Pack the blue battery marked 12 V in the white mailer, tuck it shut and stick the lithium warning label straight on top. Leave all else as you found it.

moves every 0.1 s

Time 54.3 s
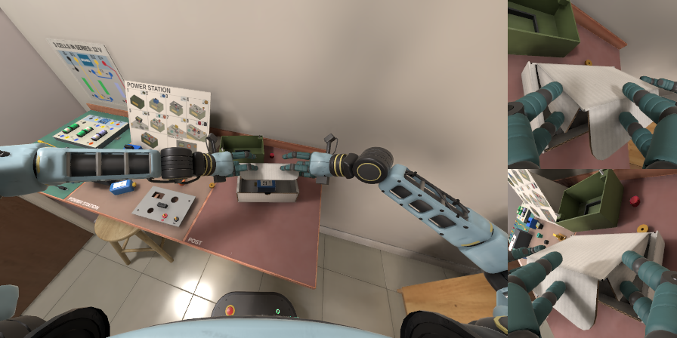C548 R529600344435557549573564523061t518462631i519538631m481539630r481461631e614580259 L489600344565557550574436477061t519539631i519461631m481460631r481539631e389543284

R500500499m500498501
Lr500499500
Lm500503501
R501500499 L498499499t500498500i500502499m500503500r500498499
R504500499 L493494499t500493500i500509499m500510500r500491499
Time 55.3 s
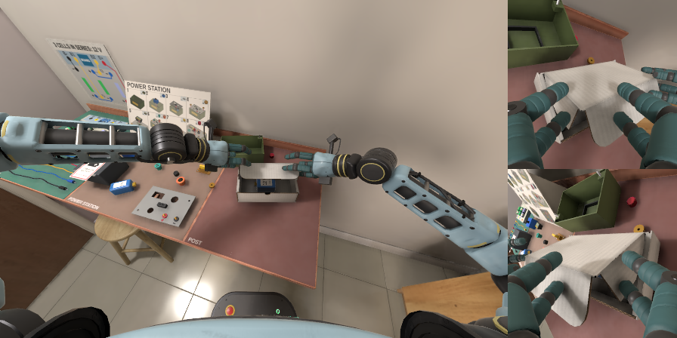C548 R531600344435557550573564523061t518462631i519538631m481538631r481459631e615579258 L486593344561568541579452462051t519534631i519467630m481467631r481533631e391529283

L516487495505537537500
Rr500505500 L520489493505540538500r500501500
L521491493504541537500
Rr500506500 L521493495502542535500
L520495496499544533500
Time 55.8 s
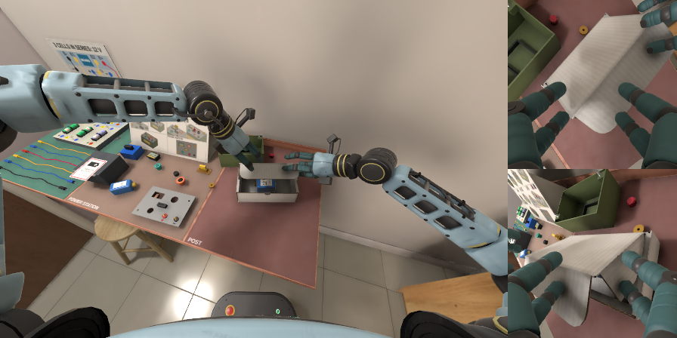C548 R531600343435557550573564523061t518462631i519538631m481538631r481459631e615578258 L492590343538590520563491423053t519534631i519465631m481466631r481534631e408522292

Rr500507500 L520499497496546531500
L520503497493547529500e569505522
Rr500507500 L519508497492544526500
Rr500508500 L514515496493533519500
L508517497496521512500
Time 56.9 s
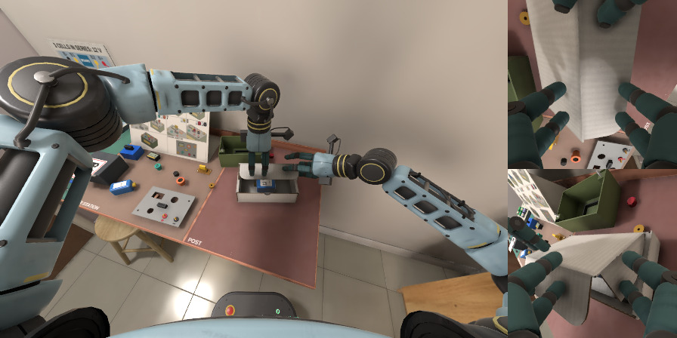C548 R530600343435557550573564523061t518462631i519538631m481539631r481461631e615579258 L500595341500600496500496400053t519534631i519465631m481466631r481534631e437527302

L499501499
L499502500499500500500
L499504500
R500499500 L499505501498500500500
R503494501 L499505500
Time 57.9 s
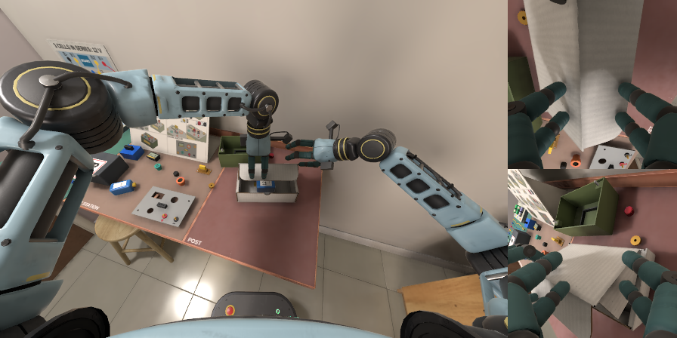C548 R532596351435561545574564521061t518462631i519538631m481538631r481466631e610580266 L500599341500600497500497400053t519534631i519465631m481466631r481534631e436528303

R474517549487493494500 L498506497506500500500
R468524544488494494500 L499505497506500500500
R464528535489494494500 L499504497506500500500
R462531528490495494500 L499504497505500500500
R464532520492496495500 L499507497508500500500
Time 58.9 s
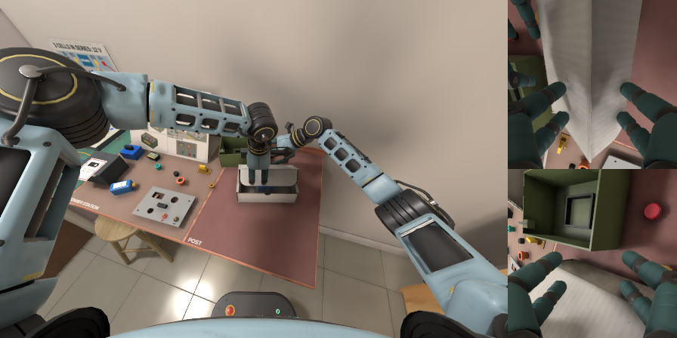C548 R511617371438576521579560516061t518462631i519538631m481539631r481462631e580583292 L500606342500598520500520402055t519536632i519465631m481466631r481536632e435524301

R499503498 L499513509504500500500t500500499m500501500
L499514508506500499500t500496499i500506499m500506499r500493499
L499514503509500500500t500494499i500510499m500509499r500490499e505497499
L499514497511500499500i500509499e506492497
L499514494t500493500i500508499m500508499r500491499e506495498
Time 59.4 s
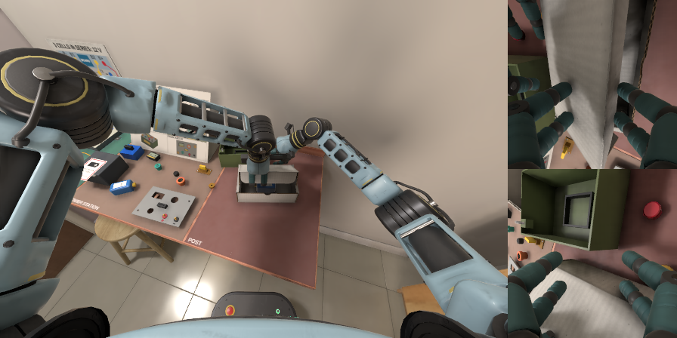C548 R511617370438576521579560516061t518462631i519538631m481539631r481462631e580583291 L500610344500596528500528404045t519533631i519471630m481471630r481532631e437524301

L500515493504500500500e504503501
L500516494496500500500t500497500i500503500m500504500r500495499e502511504
L499516495491500500500t500499500i500501500m500502500r500497500
L499513497490500500500t500500499i500500501m500500501r500499500
Rm500499500 Li500498501m500499501
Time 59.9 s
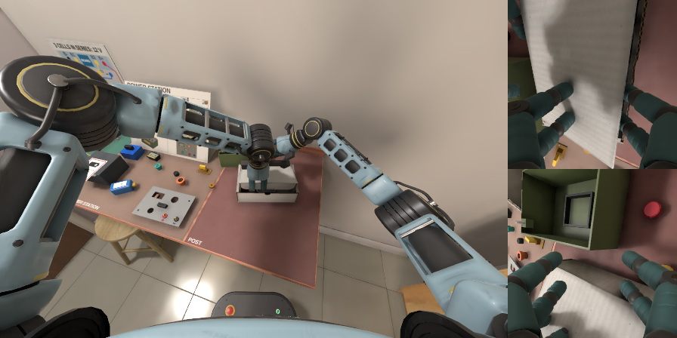C548 R511617371438576521579560516061t518462631i519538631m481539631r481462631e580583292 L500616342500597525500525403044t519533631i519473630m481473630r481533632e437526302

Lt500499500i500497501m500498501r500499500
Lt500499500r500498499
Li500497501m500497501
Li500497501r500497499
hold
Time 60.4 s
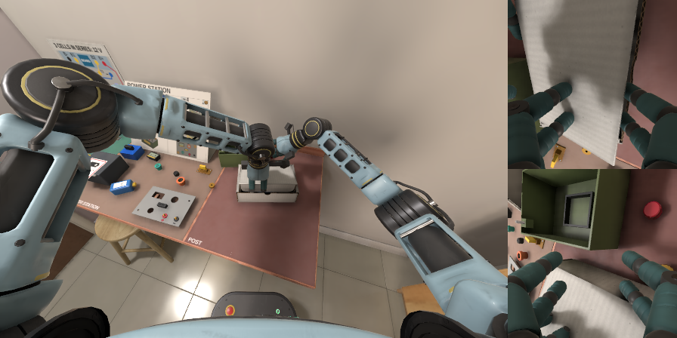C548 R511617371438576521579560516061t518462631i519538631m481539631r481462631e580583292 L500616342500597524500524403048t519535631i519471630m481472630r481535631e437527303

Lr500497500
R500500500
hold
hold
R502497501t500504500i500496500m500496500r500503500 L500504494497500500500t500498500r500497500
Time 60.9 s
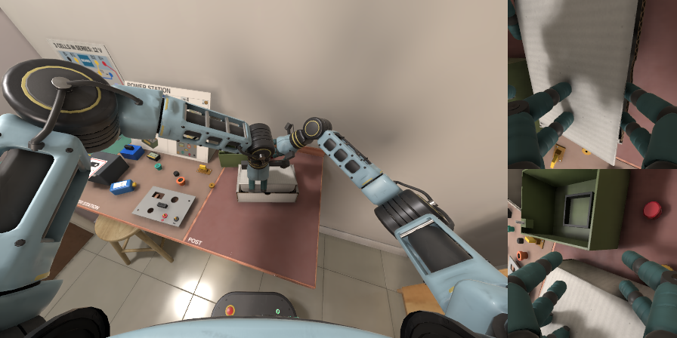C548 R511617371438576521579560516061t518462631i519538631m481539631r481462631e580583292 L500616341500597524500524403049t519536631i519471630m481471630r481536631e437527303

R504493502t500512500i500488500m500488500r500512500 L500505488495500500500t500499500i500499500m500499500r500499500
R507486503t500512500 L500506486491500500500t500501500r500501500
R509481503500500499500t500511500i500489500m500489500r500511500e505488505 L500506488489500500500t500503500i500500499m500500499r500503500
R514475502499500496500t500506499i500490498m500490498r500510498 L500506490487500500500i500501500m500501500r500502500
R518471500497501491500t500503500i500496500m500496500r500504500 L499506491486500500500t500501500r500501500
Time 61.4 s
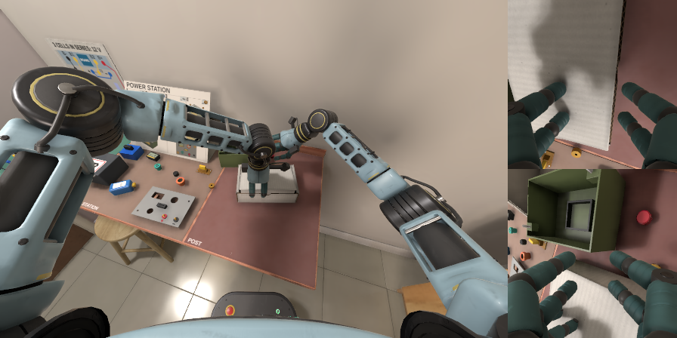C548 R515611371440577520580558515033t518476631i519524631m481524631r481476631e582580292 L500618337500599512500512401057t519538631i519465631m481466630r481538631e437530302

R523470496495503485500t500507498i500489497m500488497r500512497 L499506493485500500500i500502500
R527472492493504479500t500500501i500499500m500499500r500501500 L499506495485500500500i500503500m500502500
R531479486492504474500i500502501m500502501r500498501 L499505497487500499500
R534486482492504472500t500497501m500505501r500495501 L500504498490500499500i500504500
R535494479492504472500 Li500505500
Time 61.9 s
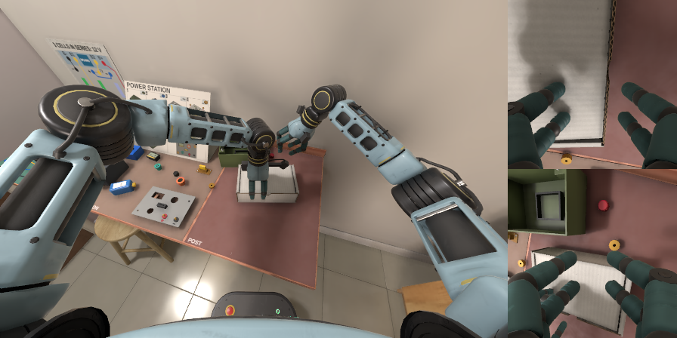C548 R528602367468593515595532507031t518476631i519523631m481523631r481477631e585570296 L500619336501600496501496400057t519538631i519464631m481467630r481538631e437536304

R533499478493504474500r500498500 L500501498
R529502480494504478500 L500493497i500506500
R524503482494503481500 L499480497498498500500
R518503486495503485500 L497460498501490500500i500502500m500498500
R513502489497502489500 L490446498505479499500i500495500m500496500e483465490
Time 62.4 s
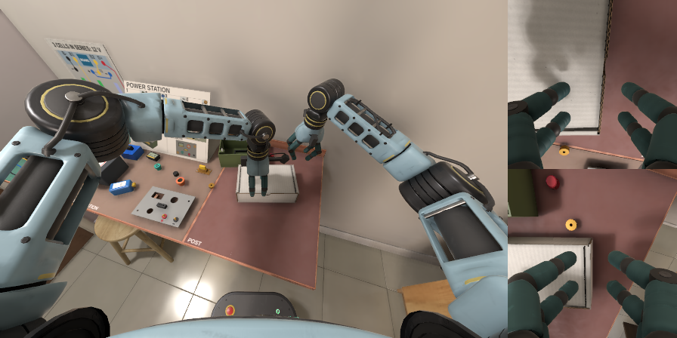C549 R539603360495600508600505501032t518476631i519524631m481524631r481476631e586566296 L500612335501600495506495400053t519538631i519469631m481467630r481538631e436533303

R507501492498501493500 L469453499507468496500e461462484
L445468499508461493500i500494501m500496501
R500499498 L427484499508458491500
L418493499508458490500i500498500
L417498498508458489500e420501459
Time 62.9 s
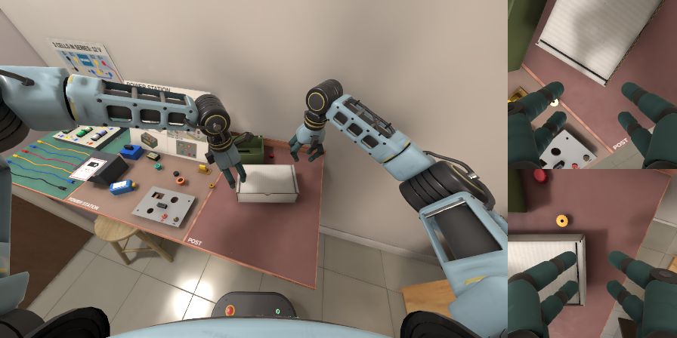C548 R541603359500600507600500500032t518476631i519524631m481524631r481476631e587565296 L476601336510599510557503418059t519538631i519463631m481462631r481538631e413521294

L417500497508458489500e419520454
L418501497507458489500e422535448
L417501498507458490500e431541443
L416501499507459489500e441545437
L416501499507459489500e451544432
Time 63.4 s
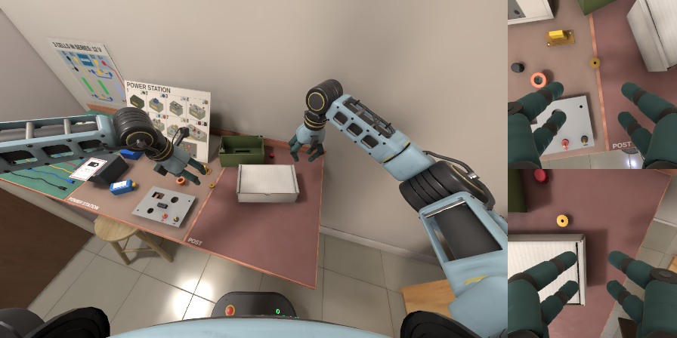C548 R541603359500600507600500500032t518476631i519524631m481524631r481476631e587566296 L443601336515595529593496463059t519538631i519463631m481462631r481538631e382533272

L415501499506460487500
L415501499505460485500
L415501499505461482500
L415502499505462480500
L415502499504463478500
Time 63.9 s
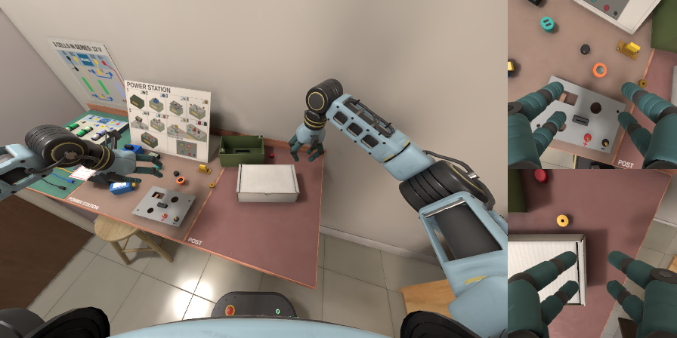C548 R541603359500600507600500500032t518476631i519524631m481524631r481476631e587565296 L410601337518588545595472515059t519538631i519463631m481462631r481538631e371550243

L414502499504464477500
L415501499504465476500e503522463
R501500499 L415501499505465476500e504519473
L416501499505465475500e504515481
L416502499505465475500e503511490
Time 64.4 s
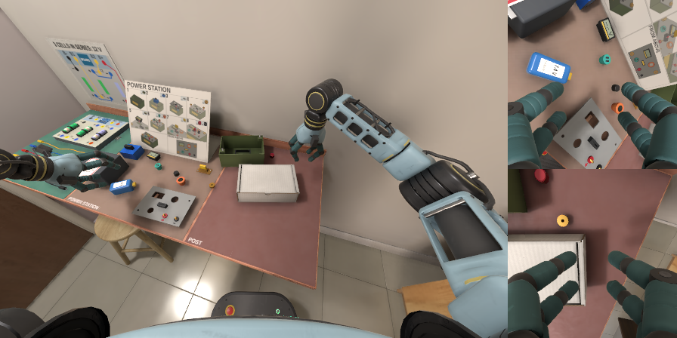C548 R541603360500600507600500500032t518476631i519524631m481524631r481476631e587565297 L375601337522577560562441552059t519538631i519463631m481462631r481538631e372559228

L417505498504467476500e502507497
L418509499504470478500
L422516499503475482500
L428522499503480486500e495483526
L442522499502487492500e496480529
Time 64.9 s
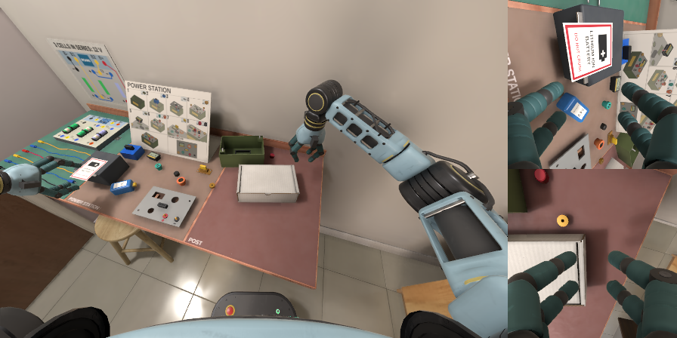C548 R541604360500600507600500500032t518476631i519524631m481524631r481476631e587566296 L344608337520568571520427565059t519538631i519463631m481462631r481538631e372559231

L456519499501491496500e497480529
L473511500
hold
hold
hold
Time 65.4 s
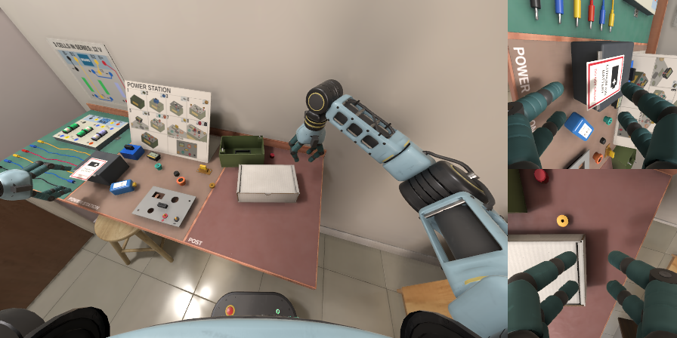C548 R541603359500600507600500500032t518476631i519524631m481524631r481476631e587566296 L335611337518567572515426565059t519538631i519462631m481462631r481538631e371554239

hold
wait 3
R502500498 L503498498
hold
hold
L502498499
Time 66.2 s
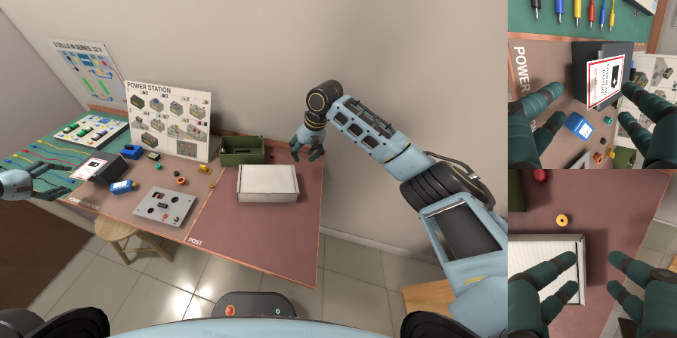C548 R541604359500600507600500500032t518476631i519524631m481524631r481476631e587566296 L335611337517567572515426565059t519538631i519462631m481462631r481538631e371554238

L502498499
R501499499
hold
L502501501t500495500i500505500m500505500r500495500
L502506507
L503511512501501501500t500495500i500505500
L503514516t500495500i500505500m500505500r500495500
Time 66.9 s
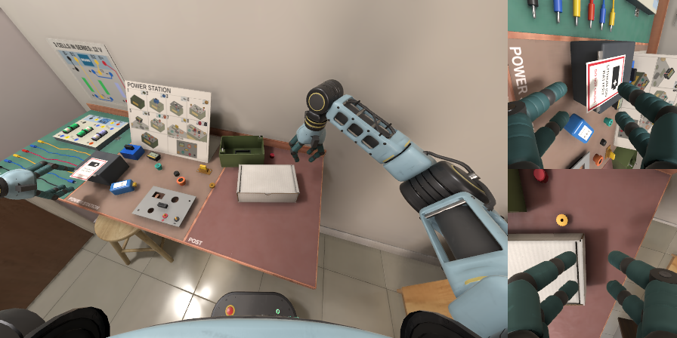C548 R541603359500600507600500500032t518476631i519524631m481524631r481476631e587566296 L336613339518567572516426565051t519533631i519466631m481466631r481534632e371553242

L504514516t500495500i500505500m500505500r500495500
Re499500500 L504513515t500495500i500505500m500505500r500495500e504498526
L504510511t500495500i500505500m500505500r500494500
Lt500495500i500505500m500506500r500494500
L503502502t500495500i500505500m500506500r500494500
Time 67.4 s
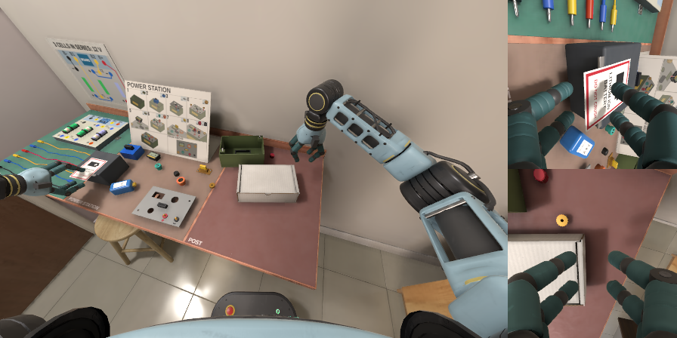C548 R541603359500600507600500500032t518476631i519524631m481524631r481476631e587566296 L336618345518567572516425565037t519526631i519473631m481472631r481527632e372551250

Lt500495500i500505500m500506500r500494500
Lt500495500i500505500m500506500r500494500
Lt500495500i500505500m500506500r500494500
Lt500495500i500505500m500506500r500494500
Lt500495500i500505500m500506500r500494500
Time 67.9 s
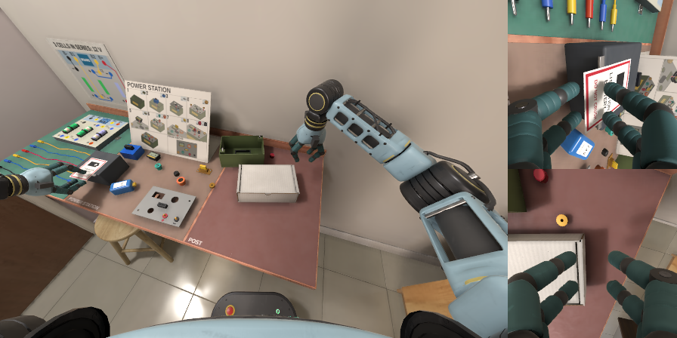C548 R541603359500600507600500500032t518476631i519524631m481524631r481476631e587566296 L337619345517567573516425565023t519519631i519480631m481481631r481519632e372551251

Lt500495500i500505500m500506500r500494500
Lt500495500i500505500m500506500r500494500
Lt500495500i500505500m500506500r500494500
Lt500495500i500505500m500506500r500494500
Lt500495500i500505500m500506500r500494500
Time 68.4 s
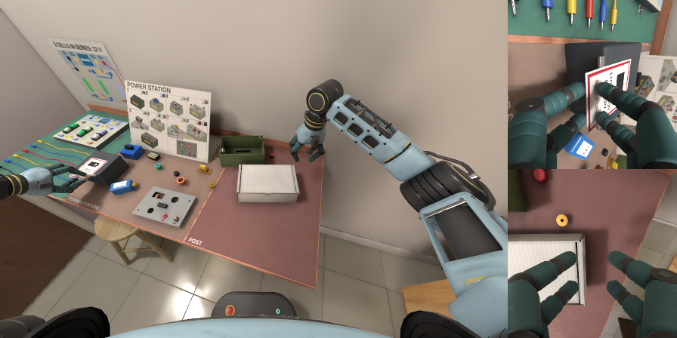C548 R541603359500600507600500500032t518476631i519524631m481524631r481476631e587566296 L337619345517567573516425565009t519511631i519486631m481489631r481510632e372551251

Lt500495500i500505500m500506500r500494500
Lt500495500i500505500m500501499r500499499
Lt500499500i500505500m500501499
Lt500496498i500505498m500508496r500491496
Lt500491495i500513493m500517492r500482492
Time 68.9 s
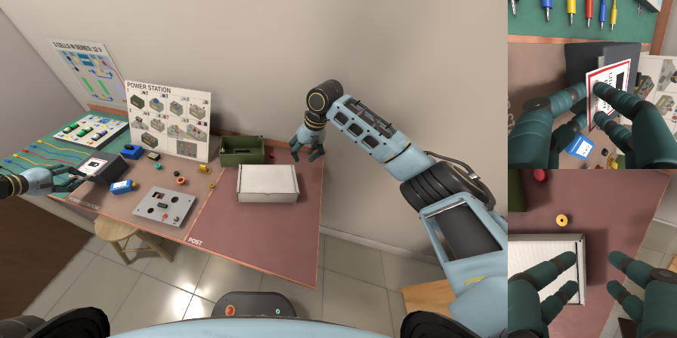C548 R541603359500600507600500500032t518476631i519524631m481524631r481476631e587566296 L337619345517567573516425565001t519508632i519491632m481491631r481509631e372551251

L501495499t500485492i500521488m500525487r500475487
L501489500t500484492i500521488m500524487r500475486
L501482501t500485492r500475486
L502477503m500521488
L502474503i500517490
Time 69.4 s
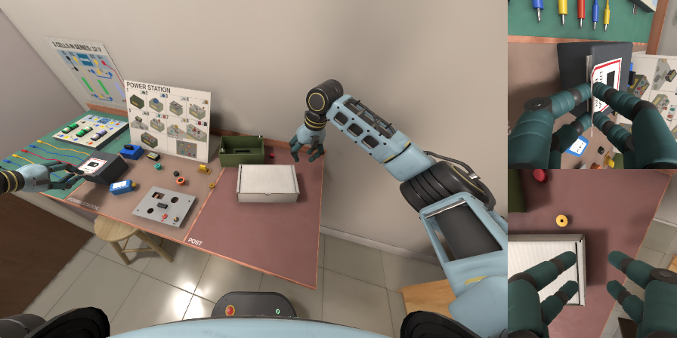C548 R541603359500600507600500500032t518476631i519524631m481524631r481476631e587566296 L337614346518567573516425565000t519506630i519495629m481495630r481506631e372551249

L502473503
L502472503
L502472502
L509474501
L519476499500499499500
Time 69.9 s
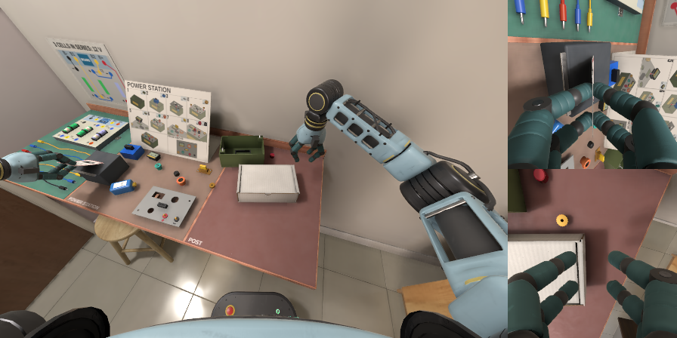C548 R541603359500600507600500500032t518476631i519524631m481524631r481476631e587566296 L338604348517567572516426565000t519506630i519495629m481495630r481506631e371550246

L536479497
L553479497500498500500e498508466
L567480497500497500500e499507467
L575481498500497501500
L578484499500497500500
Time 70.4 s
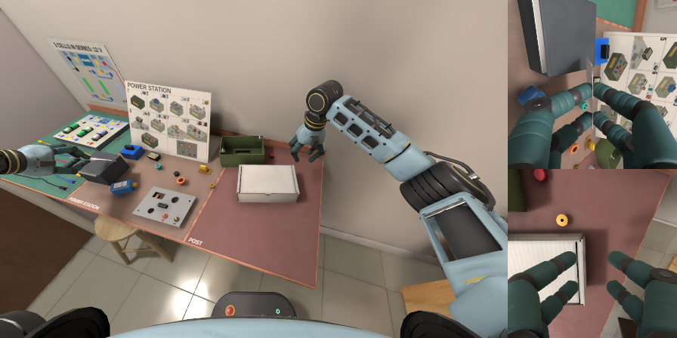C548 R541604359500600507600500500032t518476631i519524631m481524631r481476631e587566296 L355597347515567572514426566000t519506630i519495629m481495630r481506631e371553234

L580487501501497500500
L580491503
L581494505500498499500
L580497508500497499500
L580499511500497499500
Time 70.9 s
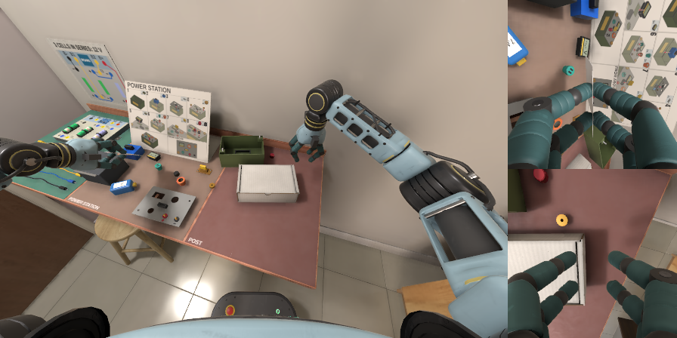C548 R541604359500600507600500500032t518476631i519524631m481524631r481476631e587566296 L390593350511567573511426566000t519506630i519495629m481495630r481506631e371552234

L579499513500497499500m500519489r500475485
L579499515500497499500
L578499517501497499500
L578499517501497500500e516488564
L578499515501497500500e521486566
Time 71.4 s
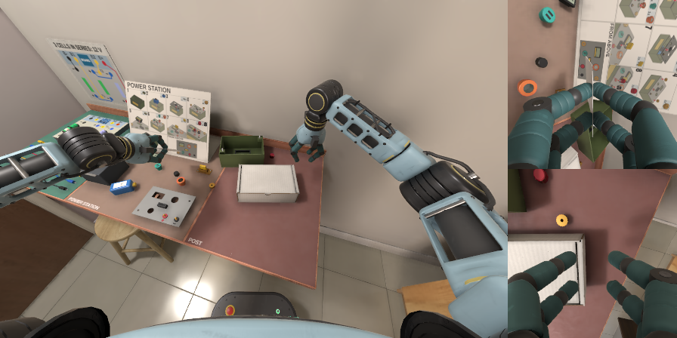C548 R541604359500600507600500500032t518476631i519524631m481524631r481476631e587566296 L421593356508567574508426567000t519506630i519495629m481495630r481506631e372548254

L579498510501497500500
L579499503500496499500
L580498496
L579499490500497499500e545492558
L578500485501497500500e551489555
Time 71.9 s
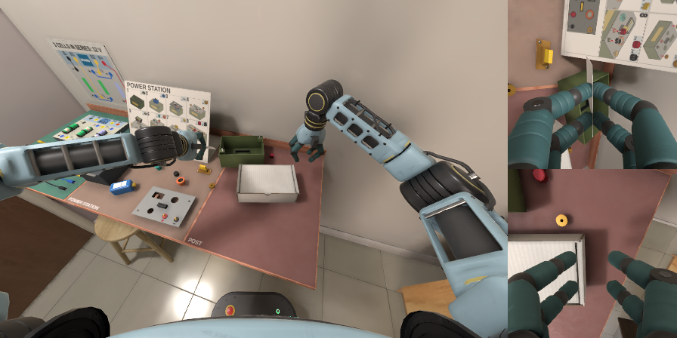C548 R541604359500600507600500500032t518476631i519524631m481524631r481476631e587566296 L453593358505567574505426567000t519506630i519495629m481495630r481506631e385544279

L577501482501497500500e556489551
L577503479501497500500e561494547
L576505478e566500542
L576507477500498500500e568503536
L574509476e570506529
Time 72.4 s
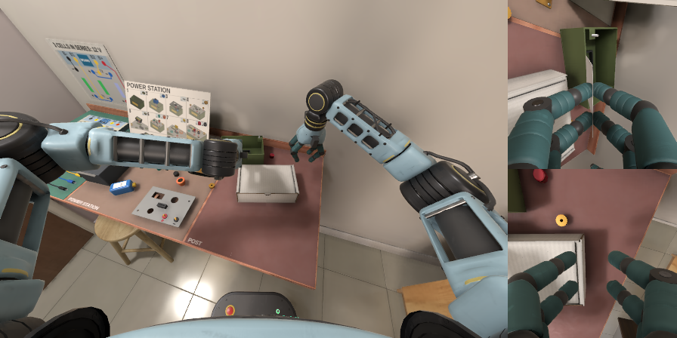C548 R541604359500600507600500500032t518476631i519524631m481524631r481476631e587566296 L484594351501567575502425567000t519506630i519495629m481495630r481506631e410542298

Re500498501 L571511476500498499500
L561510478
L548509482500499499500
L531506487
L516503493
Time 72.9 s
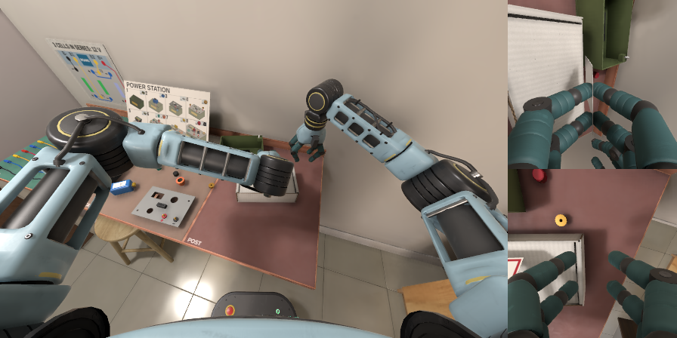C548 R541603359500600507600500500032t518476631i519524631m481524631r481476631e587565296 L508598344500567575500425567000t519506630i519495629m481495630r481506631e433544305

hold
hold
Lt500485492i500516491m500519490r500475484
hold
hold
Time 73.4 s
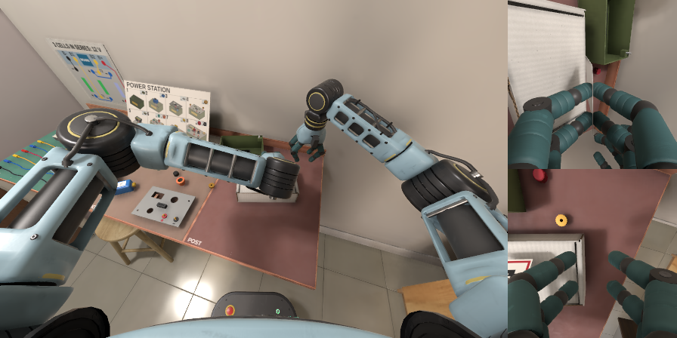C548 R541603359500600507600500500032t518476631i519524631m481524631r481476631e587565296 L509598343500567575500425567000t519505630i519495629m481495630r481506631e435545305

hold
L498500499
L497500499
hold
hold
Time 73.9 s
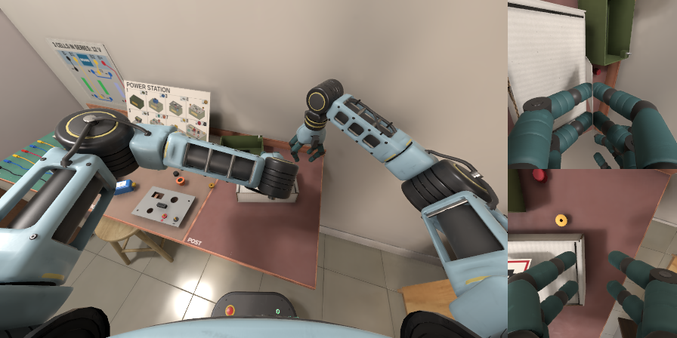C548 R541603359500600507600500500032t518476631i519524631m481524631r481476631e587565296 L509599343500567575500425567000t519505630i519494629m481495630r481506631e434545305

hold
R492501500 L500508500
R483502502 L500516501500500499500
R469504505 L501522499
R457506507 L500523497
R447509508 L499521493499501500500
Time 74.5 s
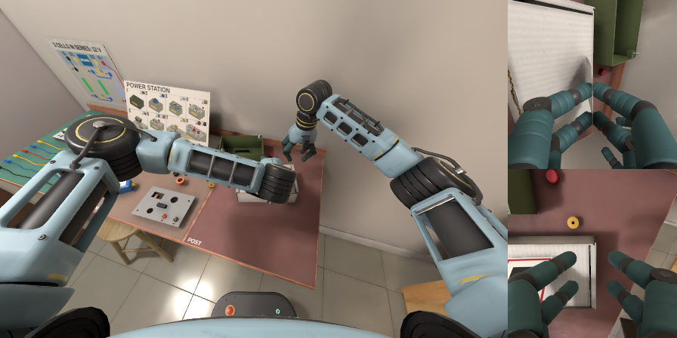C548 R535604360500600507600500500032t518476631i519524631m481524631r481476631e580565299 L509604343501567574500426567000t519505630i519494629m481495630r481506631e435548305

R442511508 L499519491497501500500
R446515505 L499518490492500500500
R455519500 L499518492486500500500
R466522496 L499517494481500500500
R476522494 L500514497480500500500
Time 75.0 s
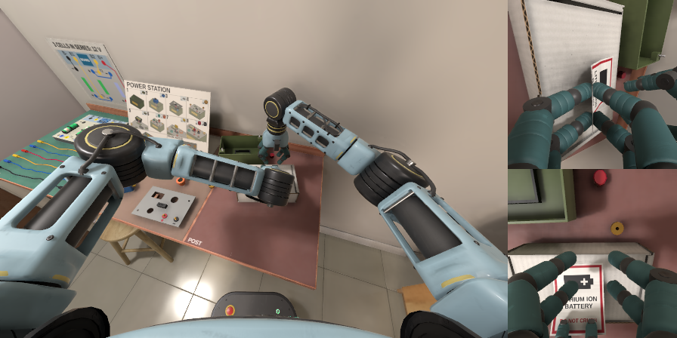C548 R513611362500600506600500500032t518476631i519524631m481524631r481476631e564566302 L509613340501576565500435576000t519505630i519494629m481495630r481506631e435552305

R486520495 L500509498485500499500
R493517496
R498514497
R499511497 L500499498499500500500
hold
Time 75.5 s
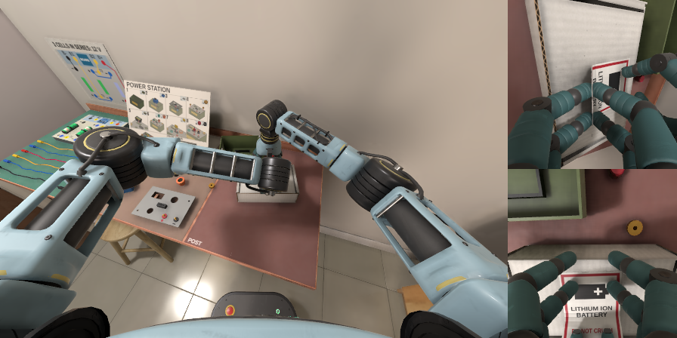C548 R509618361500600507600500500032t518476631i519524631m481524631r481476631e562570301 L509615340501584555500445584000t519505630i519494629m481495630r481506631e434553305

hold
hold
hold
Rm500500501 Li500516492m500518491r500474484
Lt500489494i500512494m500514493r500480488
